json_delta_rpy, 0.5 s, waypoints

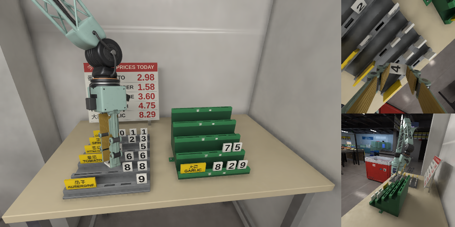R 638 264 79, -1 -28 -96, 60 -77 22, 50. Base. Camera 783 -219 456, 11 90 -41, 99 -12 1

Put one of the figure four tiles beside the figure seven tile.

{"arm": {"position": {"x": 1.2, "y": 4.3, "z": 5.1}, "rotation": {"roll": -7.4, "pitch": 7.5, "yaw": 17.0}, "grip": 0.22}, "base": {"forward": 0.1, "left": 0.0, "turn_left": 0.0}}
